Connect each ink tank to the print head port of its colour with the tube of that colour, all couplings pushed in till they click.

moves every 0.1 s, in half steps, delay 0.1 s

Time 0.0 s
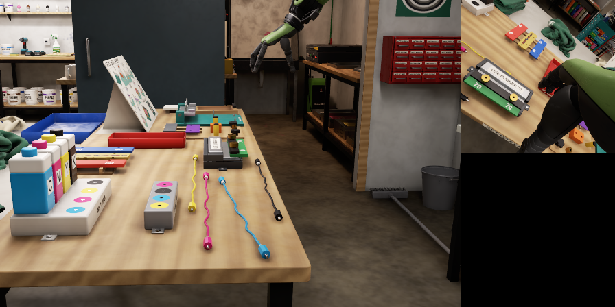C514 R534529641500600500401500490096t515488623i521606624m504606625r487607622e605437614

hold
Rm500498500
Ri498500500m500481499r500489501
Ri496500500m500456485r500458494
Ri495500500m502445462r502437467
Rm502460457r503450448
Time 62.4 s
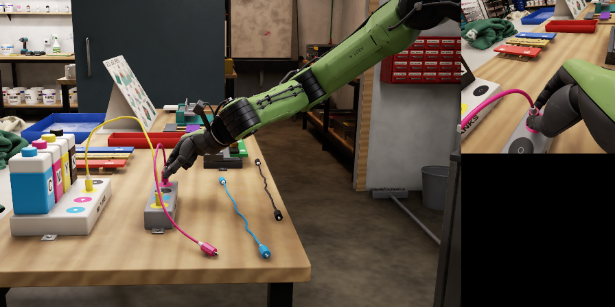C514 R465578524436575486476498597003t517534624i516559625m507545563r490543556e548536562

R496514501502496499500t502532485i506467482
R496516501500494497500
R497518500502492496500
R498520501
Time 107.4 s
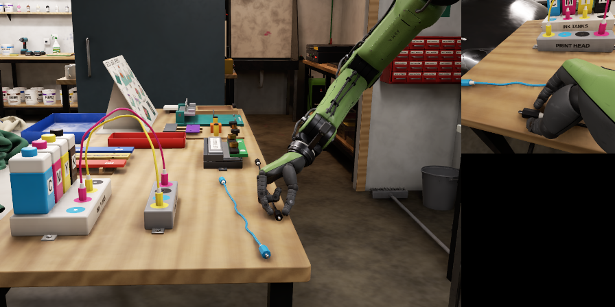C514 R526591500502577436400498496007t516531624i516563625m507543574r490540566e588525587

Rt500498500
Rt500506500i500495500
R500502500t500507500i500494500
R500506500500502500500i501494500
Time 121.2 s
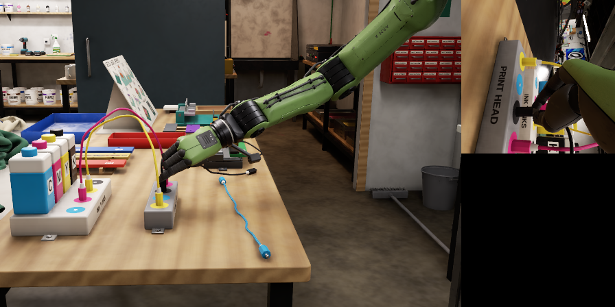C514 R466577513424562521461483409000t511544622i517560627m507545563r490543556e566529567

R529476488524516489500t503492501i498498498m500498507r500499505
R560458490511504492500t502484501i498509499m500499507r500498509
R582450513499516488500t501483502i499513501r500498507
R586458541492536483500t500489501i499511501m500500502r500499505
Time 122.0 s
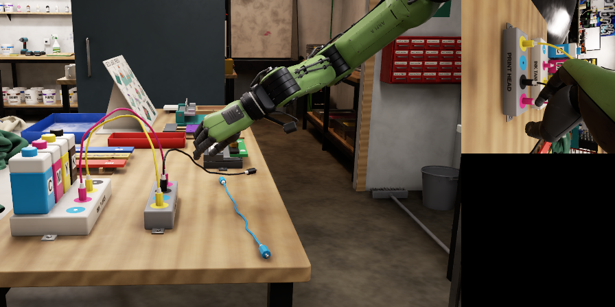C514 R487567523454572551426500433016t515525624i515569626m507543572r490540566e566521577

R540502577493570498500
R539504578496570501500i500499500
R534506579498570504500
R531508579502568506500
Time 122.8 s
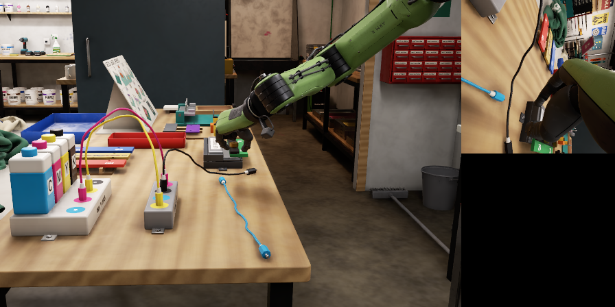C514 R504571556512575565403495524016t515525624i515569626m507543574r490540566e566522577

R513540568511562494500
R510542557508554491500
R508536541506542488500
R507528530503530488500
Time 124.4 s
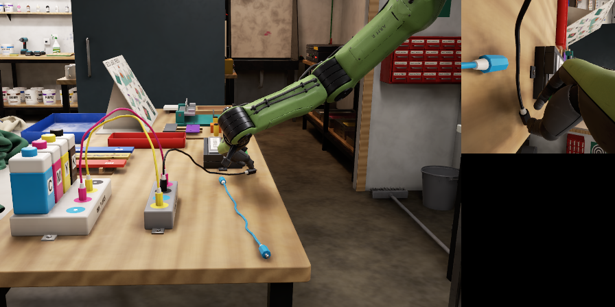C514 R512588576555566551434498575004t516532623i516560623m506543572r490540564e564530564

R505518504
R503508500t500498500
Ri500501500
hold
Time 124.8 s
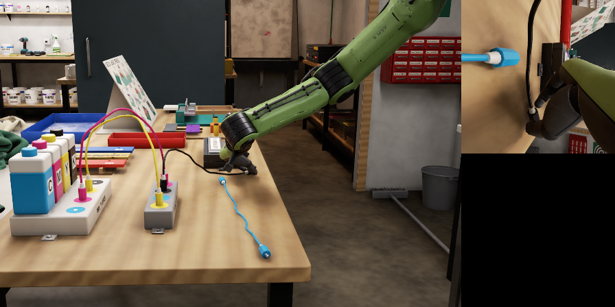C514 R513591577555567550433498575013t515527624i515567626m507543575r490540566e565531564

hold
R499502498t500505500i500495500
R499504496498502501500
R499504496t500505500i500494500
Rt500505500i501494500
R499502498t500504500i501494500
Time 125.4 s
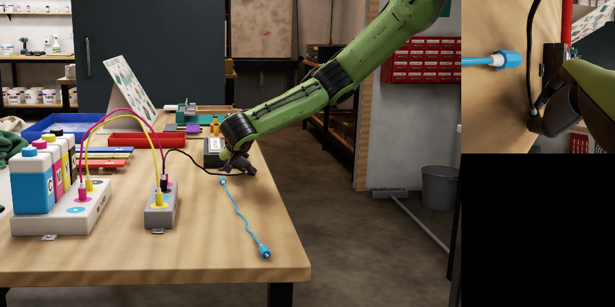C514 R513592577555568549434499575006t515531624i515562626m507543575r490540566e565531563

Rt500501499i500497499
Rt501505498i501494497m500500499r500500499
Rt502510497i502490496m500500497r500500497
Rt502512496i502489496
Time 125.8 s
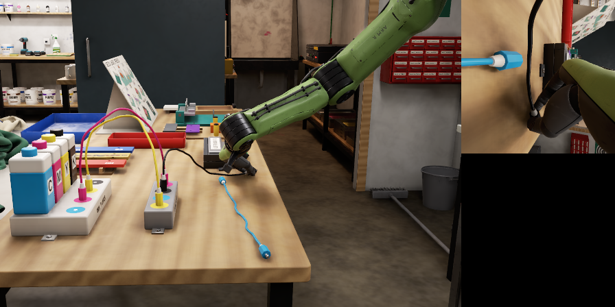C514 R512592576555568549434499575004t515532624i516559625m507543574r490540565e565531563

Rm500500497r500500497
R497482500503500500500t502516495i502484495m500500497r500500497
R490450500507502500500t502518494i503482493m500500497
R470430500507496510500t502519494i503481493m500500497r500500497
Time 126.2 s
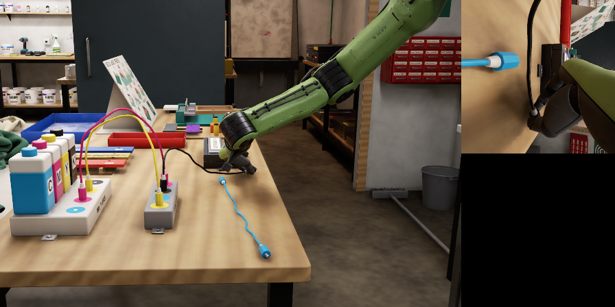C514 R512590576555567550434498575003t515533624i516559625m507544570r490540561e565531563

R443428500505480526500t502519493m500500497
R427444502499468538500m500500497r500501497
R422462503494464545500
R424478502489464546500m500500497r500501498
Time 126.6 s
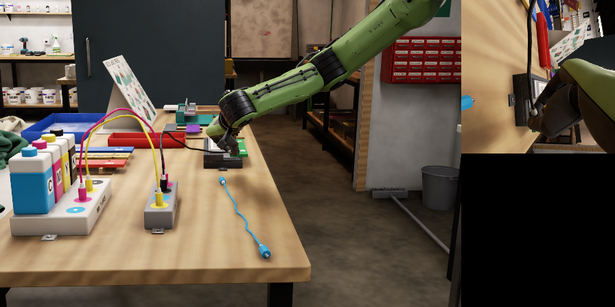C514 R499577577532575557425483564002t515534624i516559625m507544567r490541558e562524570

R425486503485464544500
R424490505481464542500
R423492507476462541500m500501498r500501499
R426496508469464536500
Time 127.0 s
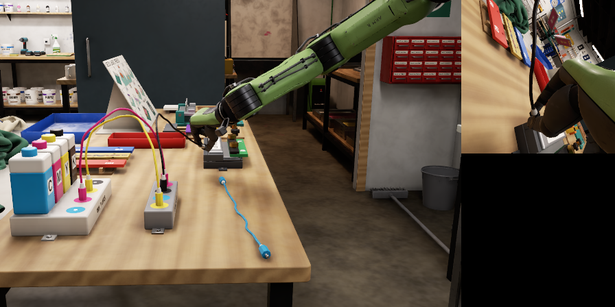C514 R481574577492586551419465547002t515534624i516559625m507544564r490542556e563515580

R432498509464464529500
R438498511460466523500
R450498513458470514500
R460498513458474507500
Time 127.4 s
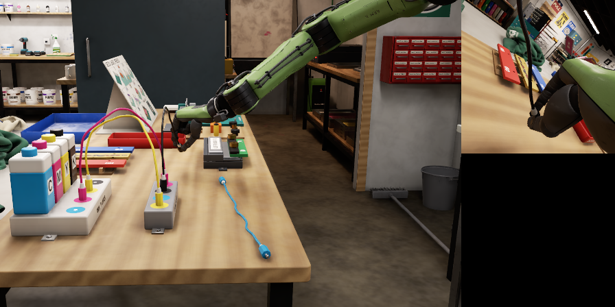C514 R466574578466591522416460537003t515534624i516559625m507545563r490543556e561502586

R471498512457474500500
R480498510456476495500
R488498511455478494500
R498496511454480492500
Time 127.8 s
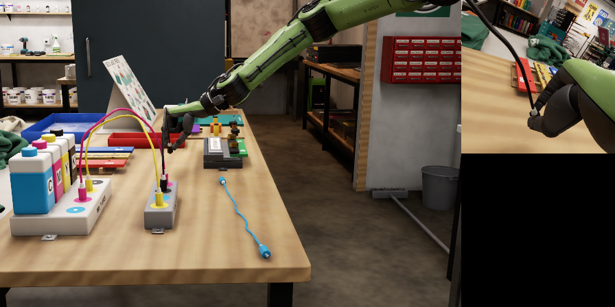C514 R461574580466593487410472532003t515534624i516559625m507545563r490543556e558494588

R511494512453482490500
R524490512452484489500
R533486510455488486500
R536484508462490483500
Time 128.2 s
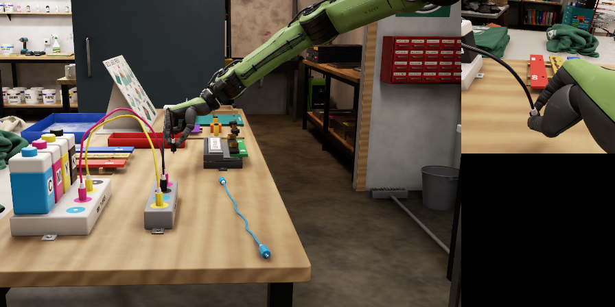C514 R464572581476585453405489528003t515534624i516559625m507545563r490543556e559496588

R536484505473492480500
R527486502484494485500
R513492500491498492500
hold
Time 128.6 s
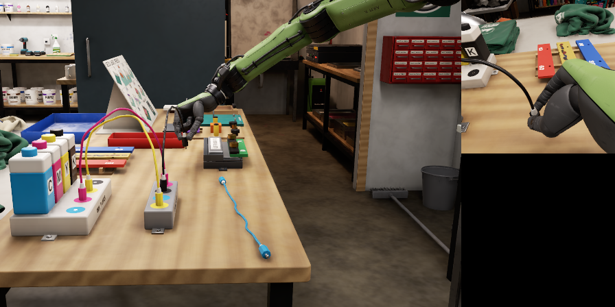C514 R471569582488577438403504524003t515534624i516559625m507545563r490543556e559494589

hold
hold
B507500500
B519500501
B533500501
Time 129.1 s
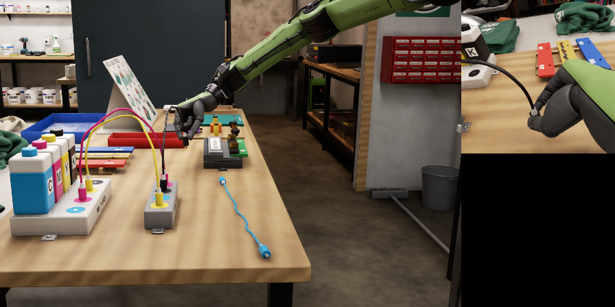C514 R471569582488577437403505524003t515534624i516559625m507545563r490543556e559494588

B545500502
B554500503
B561500503
B564500503
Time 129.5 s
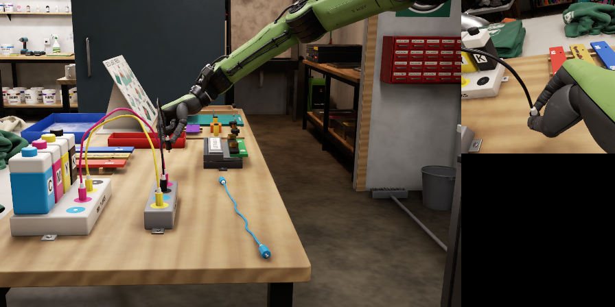C514 R458569568488577437403505524003t515534624i516559625m507545563r490543556e547494575

B565500503
B562500503
B556500503
B547500502
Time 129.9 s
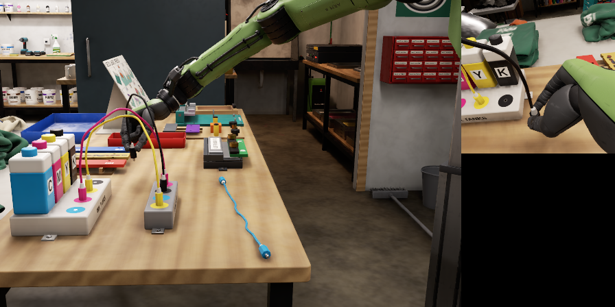C514 R439569547489577437403505523003t515534624i516559625m507545563r490543556e528494554

B536500502
B524500501
hold
hold
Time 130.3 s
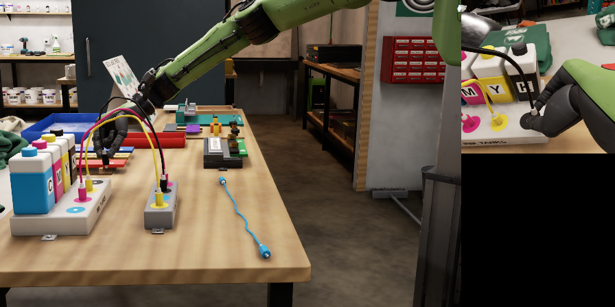C514 R428569533490577437403505523003t515534624i516559625m507545563r490543556e517494542

hold
hold
hold
hold
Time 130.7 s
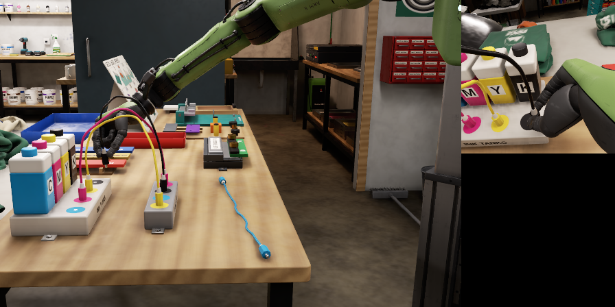C514 R429569534489577437403505523003t515534624i516559625m507545563r490543556e517494542

hold
hold
hold
R499500498487500510500
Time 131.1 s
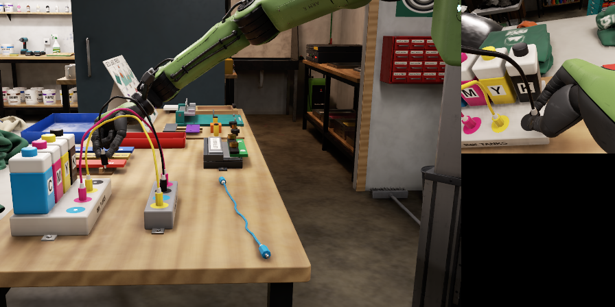C514 R428569534489577437403505523003t515534624i516559625m507545563r490543556e517494542

R496500491478500517500
R483500478490502513500
R473500468509504506500
R480518473513512500500
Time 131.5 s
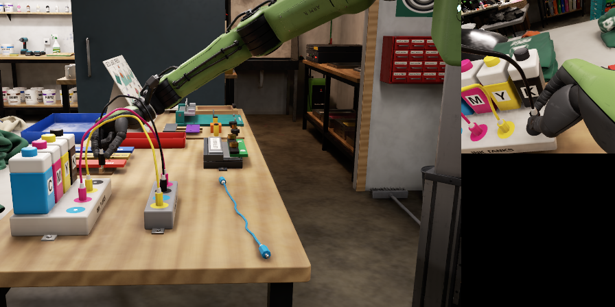C514 R427569532483570431403500523003t515534624i516559625m507545563r490543556e518501540

R495536486507518500500
R502530499502514499500
R501512502500506500500
hold
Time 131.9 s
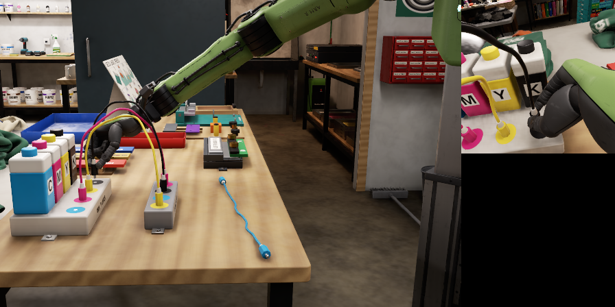C514 R424574528477574437405498532003t515534624i516559625m507545563r490543556e519501540

hold
hold
hold
hold
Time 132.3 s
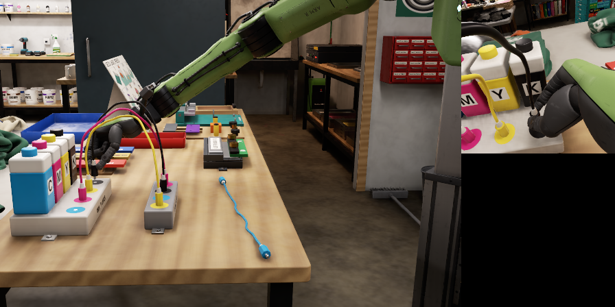C514 R424574528477574437405498532003t515534624i516559625m507545563r490543556e519501540

hold
R500506500500504500500t503521492i504477490
R500510500500506500500t504525490i505474488
R502510499500506500500t504526490i505473487
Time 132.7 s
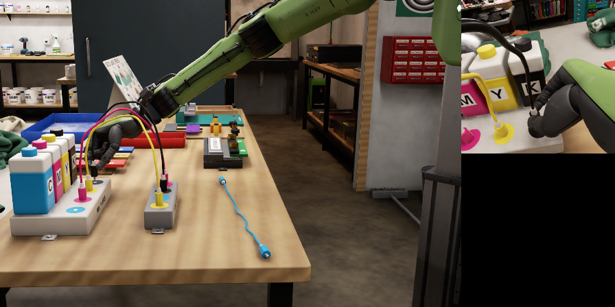C514 R424575528476574437406498534003t515534624i518559626m507545563r490543556e519502540

R502508499500504500500t504527489i503472486
R500506500
R500506500500502500500
R503508500501502502500
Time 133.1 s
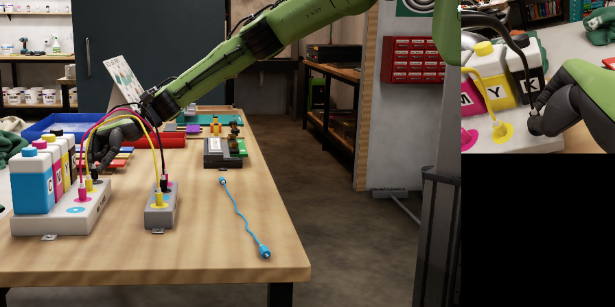C514 R424576528474574438407498536003t515534624i516558625m507545563r490543556e519503540

R502510499501500502500
R503512500
R503514500501498502500
Ri505473487
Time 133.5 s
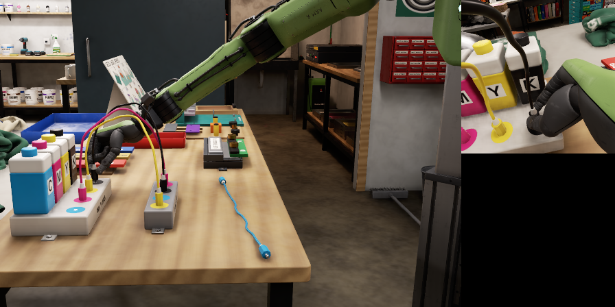C514 R424577528473574439407496536003t517534624i516558625m507545563r490543556e520504540

R503512498
hold
hold
hold
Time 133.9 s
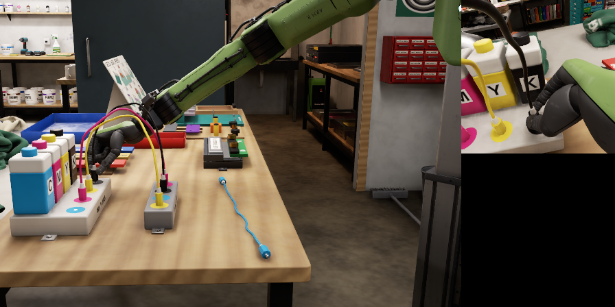C514 R424577528473574439407495536003t517534624i517558625m507545563r490543556e520505539

R501514502500502500500
R502518503501502502500t502533485i506468483
R504520502502500503500t502534484i506467482
R504522499
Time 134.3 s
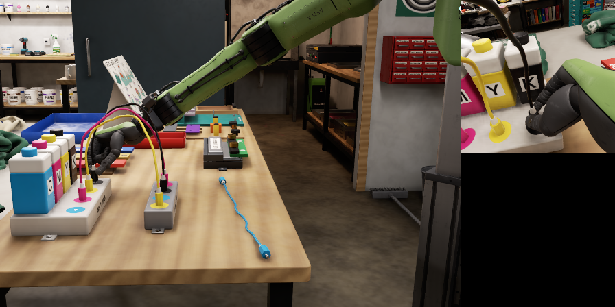C514 R424578529471574439407494536002t519534624i516558625m507545563r490543556e520506539

R504522499t500534483i507466481
Rt501534483
hold
hold
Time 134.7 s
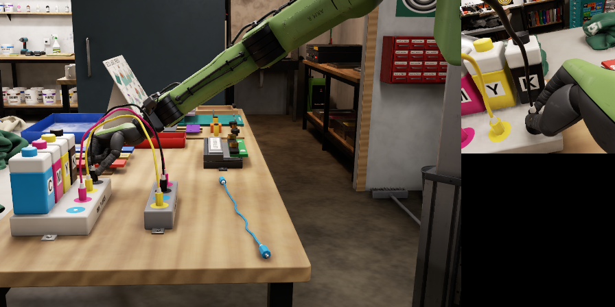C514 R424578528471574439407492536002t520535624i516558625m507545563r490543556e520507538

R504516499t499518494i503482493
R503512500t499500500i500499500
R502510499499502496500t500498500i500501500
R502506499498504494500t499497500i500502500
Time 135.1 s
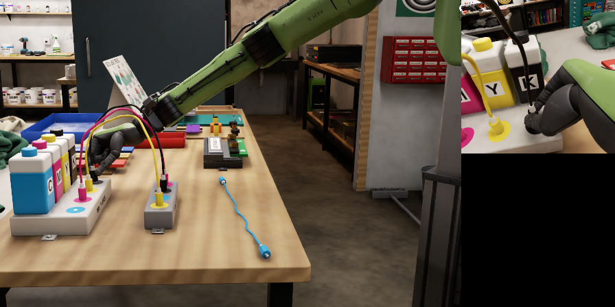C514 R424579529471574439407493536004t521534624i516560626m507545563r490543556e520507539

Rt499498500i500502500
R502494499499504498500
R502488499499502496500
R500480497497500492500t498499500m500499503r500499503
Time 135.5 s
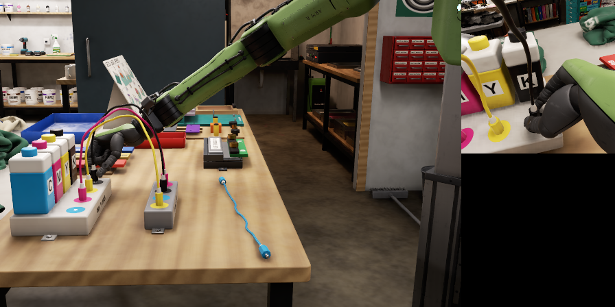C514 R424579528471574439408496539007t520531624i516562626m507545563r490543556e520506539

R499478498497496492500i500501500m500499505r500499504
R499478498498492497500t498499500r500499504
R502486499t498499500m500500505r500499505
R502494499500496500500t497499500m499500505r500499505
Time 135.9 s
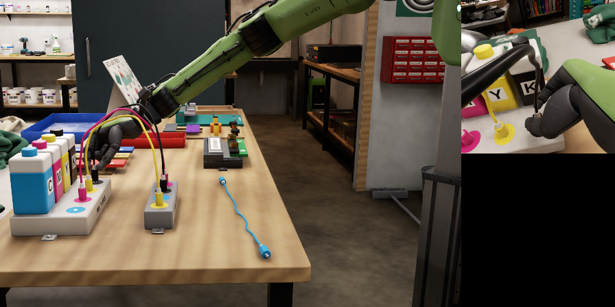C514 R424575528476574437407500536008t518531624i516563626m507544567r490542559e519501541

Ri499500499m499500505r500499505
Rm500499503
Rt499503500i500495500m500500503r500500502
R500500503t500504500i500497500
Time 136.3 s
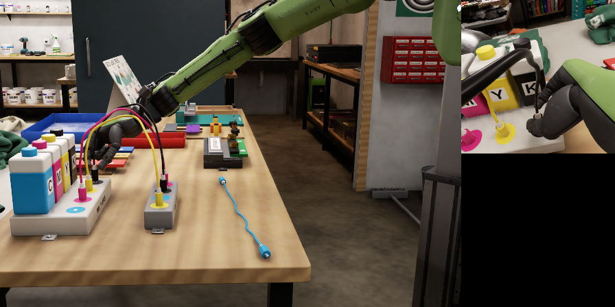C514 R424574528477574437406500535008t515530624i515563625m506543573r490540565e519500541

R500500507500502500500i501496500
Rt500503500i500497500
Rt500501500i500499500
Rt500505499i500494498m500500498r500500498
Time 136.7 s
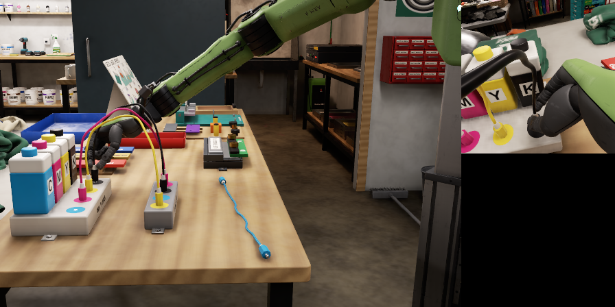C514 R424574529476574437407500536002t515534624i516558625m506543574r490540566e519501541

Rt500499500i500499500m500501500r500499500
Rt500503499i500496499m500500499r500500499
Rt500507498i501492498m500500497r500500497
Rt501510497i502490496
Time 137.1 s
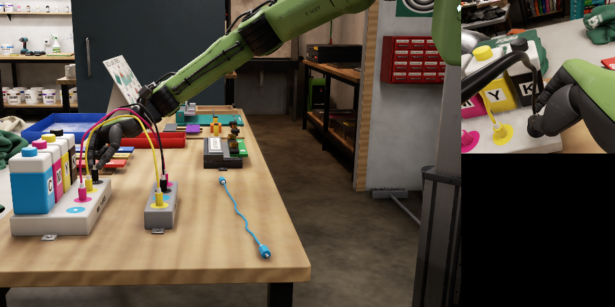C514 R424574529476574437407500536000t515536624i516556625m506544573r490540565e519501541

Rm500500497r500500497
Rm500500497r500500497
Rm500500497
R500500497i501491497m500500497r500500497
R500502497m500500497r500501497
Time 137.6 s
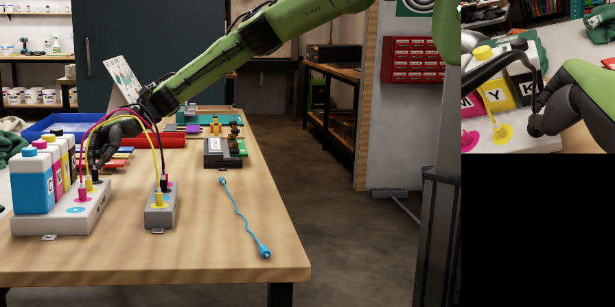C514 R424574529476574437407500536000t515537623i517555624m506544568r490540560e519501541

R500504497500502500500
R500504497m500500497r500501498
R499506496500502500500
R500510497
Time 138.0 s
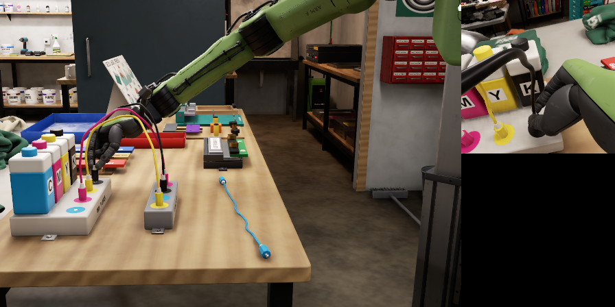C514 R424575529475574437407500536000t515537623i516554625m506544565r490541557e519501541

R502512499501500502500m500501498r500501499
R503516500501500502500
R503518500501502502500
R503518500
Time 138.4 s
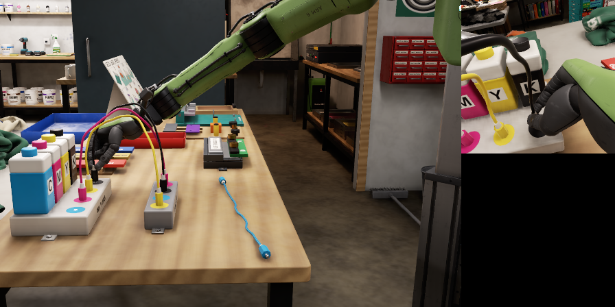C514 R424575528474574438407498537000t517537623i516554625m506545563r490542556e519502540

hold
hold
hold
hold
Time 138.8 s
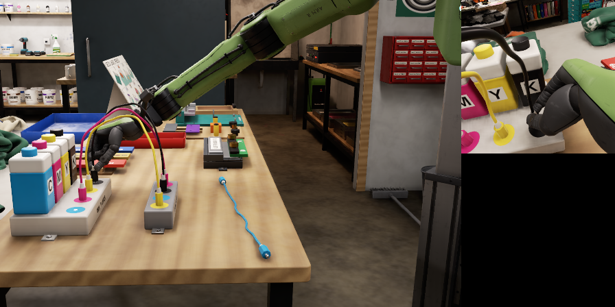C514 R424575528473574438407498537000t518536624i516554624m506545563r490542556e519503540

R504518502t499511497i502490497r500501500
R505522504501502502500t499512496i502489496
R505528504
R507530502503502500500i501488495
R507530502
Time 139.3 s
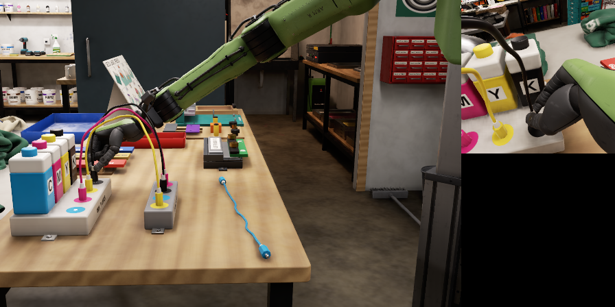C514 R424576528472573438407496538000t520537623i517555625m506545563r490543556e520504539

hold
hold
hold
R504522499
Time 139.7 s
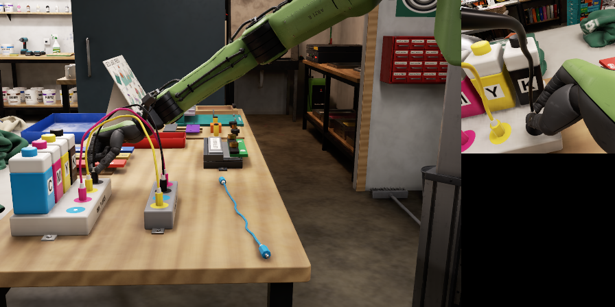C514 R424577529471574439408495538000t519537624i516554624m506545563r490543556e520505539

R504520499i502489496
R502506499498500494500t497507498i501495498m500500502r500499502
R501492502497496492500t496496500i499506500m500499504r500497506
R507478520500488493500t496489501i498513501m500498509r500498506
R518466541499482496500t497488501i499514501m500499505r500499506
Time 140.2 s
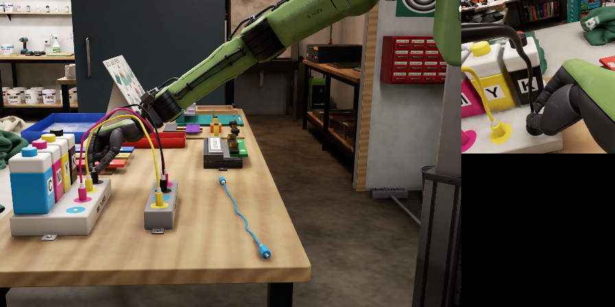C514 R424577529474574438407498537000t518536624i516556624m507545565r490542558e519503540

R541468552495478496500t499492501i499509501r500499505
R562478553489476496500m500500502
R575492547490476490500r500500502
R576500538495478484500
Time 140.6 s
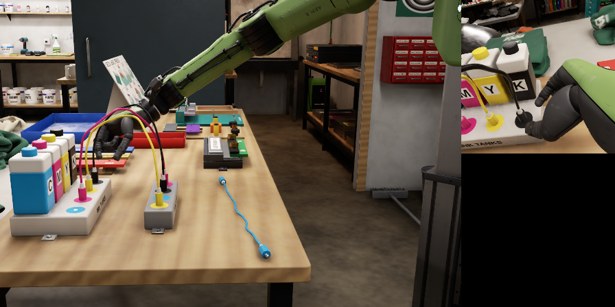C514 R432571538486572432403502523016t515525625i515569626m507544570r490540565e519501541

R565500527503482480500m500500502
R550498517507484482500m500500502
R528496507506490488500
hold
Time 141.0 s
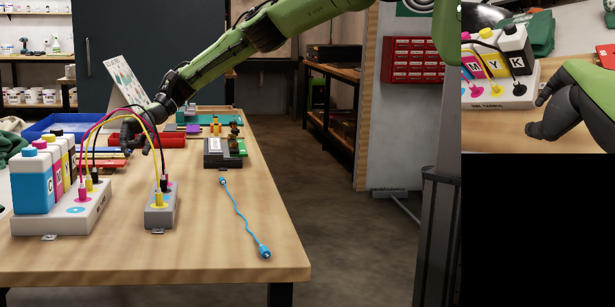C514 R446571545504573432401514509017t515524625i515569626m507543573r490540566e521498544

R502500499
hold
hold
R502492499e500492500
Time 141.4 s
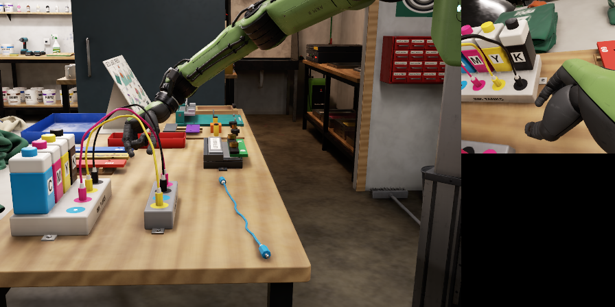C514 R447571545507573432402517508017t515524625i515569626m507543573r490540566e521497544

R500478497e500478500
R499462498e500462500
R502450499e497454500
R502440499e497450500
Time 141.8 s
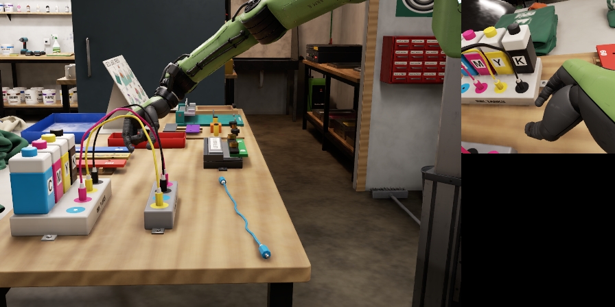C514 R447567545507573432402516508017t515524625i515569626m507543573r490540566e521493544

R502444499e497450500
R502450499e500452500
R503454498e500454500
R503452498e500454500
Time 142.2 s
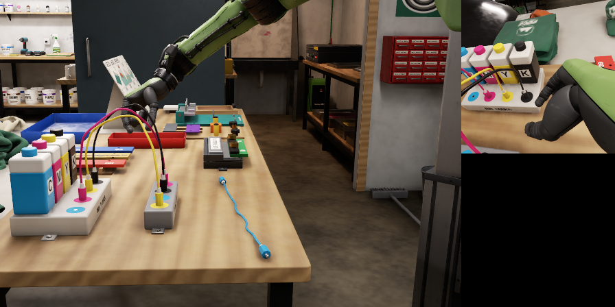C514 R447556545507573432402517507017t515524625i515569626m507543573r490540566e520482544

R503452498e500454500
R503452498e500454500
R503458498e501456502
R502470499e503466500
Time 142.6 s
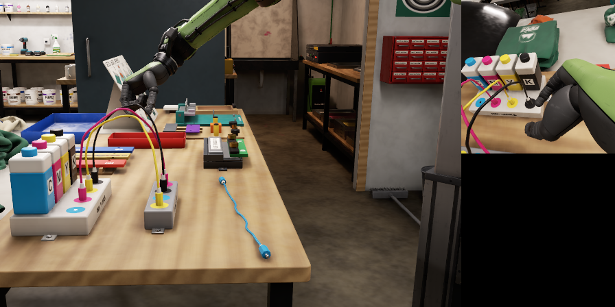C514 R447545545508573432402517507017t515524625i515569626m507543573r490540566e520472544

hold
hold
hold
hold
